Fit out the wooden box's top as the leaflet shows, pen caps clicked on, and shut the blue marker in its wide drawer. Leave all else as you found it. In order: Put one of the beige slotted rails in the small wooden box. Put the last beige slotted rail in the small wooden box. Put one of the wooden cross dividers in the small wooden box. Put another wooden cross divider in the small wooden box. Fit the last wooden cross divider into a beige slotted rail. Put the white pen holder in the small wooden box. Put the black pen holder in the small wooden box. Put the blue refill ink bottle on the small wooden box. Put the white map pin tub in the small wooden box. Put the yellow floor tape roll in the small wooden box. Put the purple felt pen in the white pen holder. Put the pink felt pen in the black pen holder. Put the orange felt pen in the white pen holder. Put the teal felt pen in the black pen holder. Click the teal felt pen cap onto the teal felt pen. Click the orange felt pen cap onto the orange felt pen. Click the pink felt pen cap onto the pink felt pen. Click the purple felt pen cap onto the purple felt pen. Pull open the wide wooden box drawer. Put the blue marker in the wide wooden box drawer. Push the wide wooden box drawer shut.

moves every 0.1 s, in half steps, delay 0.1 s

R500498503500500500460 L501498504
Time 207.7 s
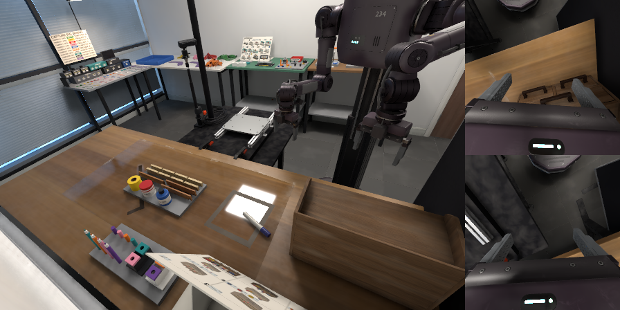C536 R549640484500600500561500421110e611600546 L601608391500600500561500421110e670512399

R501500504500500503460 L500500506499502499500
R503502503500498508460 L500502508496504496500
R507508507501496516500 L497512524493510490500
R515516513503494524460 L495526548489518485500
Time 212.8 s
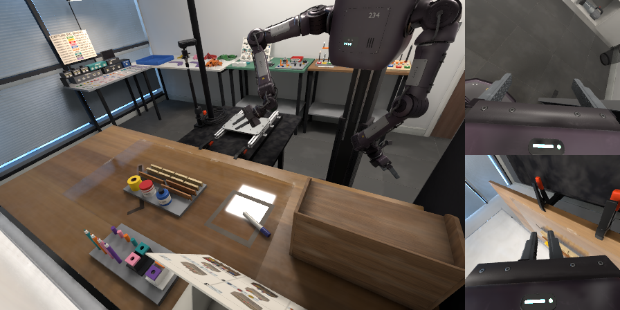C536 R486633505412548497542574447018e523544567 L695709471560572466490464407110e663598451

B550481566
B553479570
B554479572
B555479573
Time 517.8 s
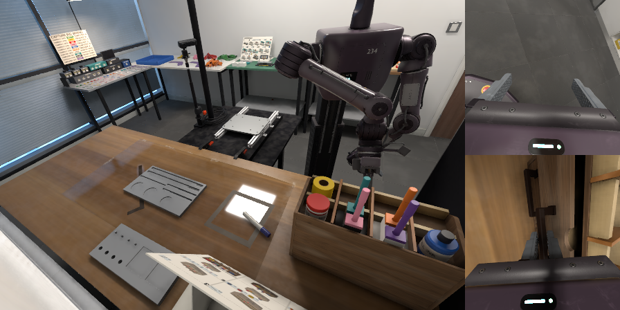C536 R592633370487581442459443429017e541538434 L692736504568572514553464423110e682626469

R534498561
R532498560
R530498554
R526498547
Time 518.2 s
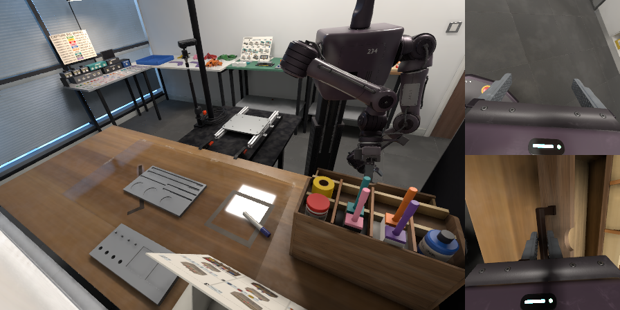C536 R599633383487581442459443429017e545538432 L692736504568572514553464423110e682626469

R517500533
R510500520
R505500512
hold
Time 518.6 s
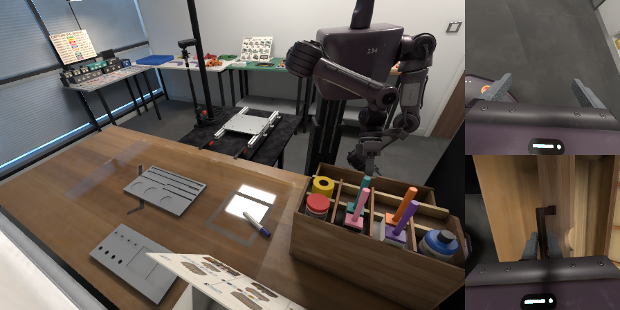C536 R602633389487581442459443429017e548538431 L692736504568572514553464423110e682626469

hold
hold
R500500503500500500510
R500500503500500500504
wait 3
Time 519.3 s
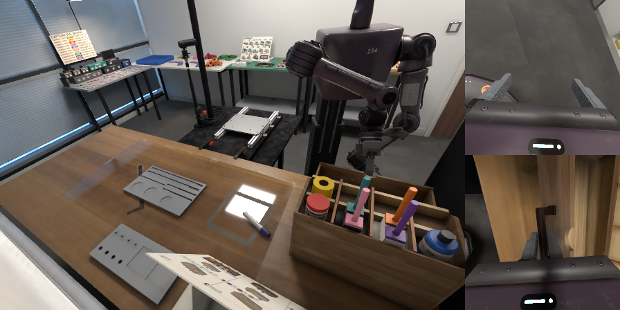C536 R602633389487581443459443429023e549538431 L692736504568572514553464423110e682626469

hold
R500492506
R502482511
R505466523e510462508
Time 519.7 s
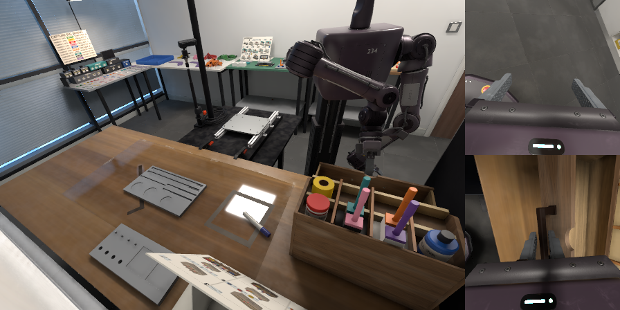C536 R602633390487581443459443429021e549538431 L692736504568572514553464423110e682626469

R508448539e522434515
R492436542502502496514e504414531
R463436536506506492500e455420546
R431446519512508489500e410454552
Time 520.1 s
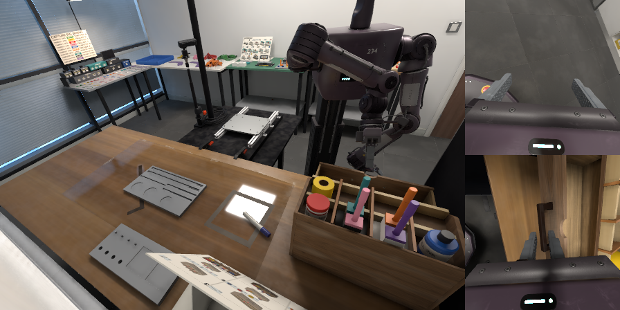C536 R603622396488581443458444429021e550525435 L692736504568572514553464423110e682626469

R408462502513508488500e382486558
R400478491511508488500e377514560
R399486486511508488500e388530564
R400494485510508491500
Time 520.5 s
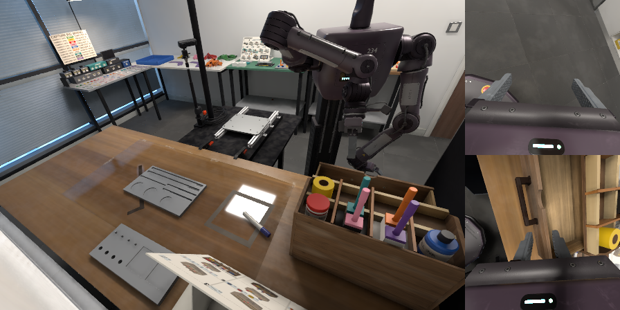C536 R585613397492586450450453427035e527520448 L692736504568572514553464423110e682626469

R403500482510508491500
R405506481510508491500
R403510477509510492500
R405516475509510492500
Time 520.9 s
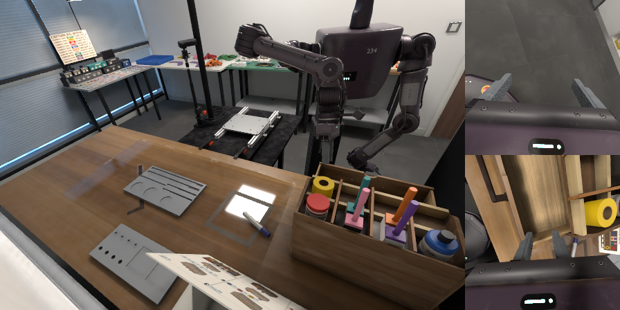C536 R563613393496591458442464427035e508527462 L692736504568572513553464423110e682626469

R406522477512508492500
R408526476510508491500e476538521
R411530476509508492500e481538515
R412536477510508493500e490530504
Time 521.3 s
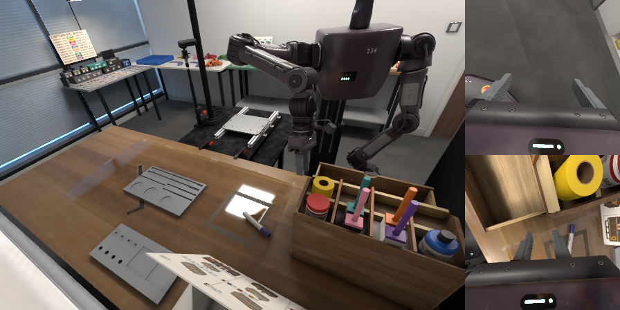C536 R542618387500594466435474429035e501535470 L692736504568572514553464423110e682626469

R415540474510508493500e501520489
R419546473510510493500
R422550473510510493500
R425554474510508493500
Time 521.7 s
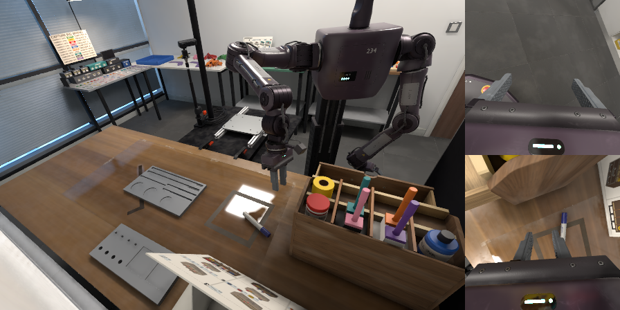C536 R522628381504596473429484431035e500540468 L692736504568572513553464423110e682626469

R429560475510508493500e524538452
R440566479510510493500
R453566481510510493500
R470554484507508496500
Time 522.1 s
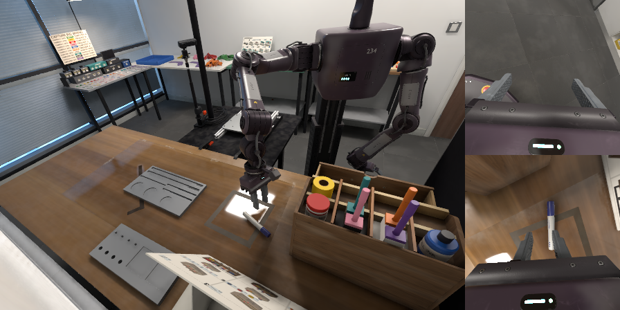C536 R506642375508598482424495435035e505548459 L692736504568572514553464423110e682626469

R488538492504504496500
R499518499501502499500
R501504501
hold
